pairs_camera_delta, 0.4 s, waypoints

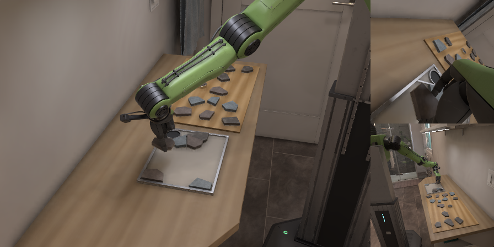R -60 52 1166, 20 83 52, -4 -53 85, 28, tips 16 17 124, 15 75 126, 6 45 63, -10 43 56. Base. Camera 732, 1 -85 -53

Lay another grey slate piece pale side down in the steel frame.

position x=+0 y=+41 z=+25 rotation rx=+0.1 ry=+0.1 rz=-0.1 grip=-15 thumb thumb_x=+0 thumb_y=+18 thumb_z=-4 index index_x=+2 index_y=-17 index_z=-3 middle middle_x=+0 middle_y=+0 middle_z=+0 ring ring_x=+0 ring_y=+0 ring_z=+0 | base forward=+0 left=+0 turn_left=+0.0
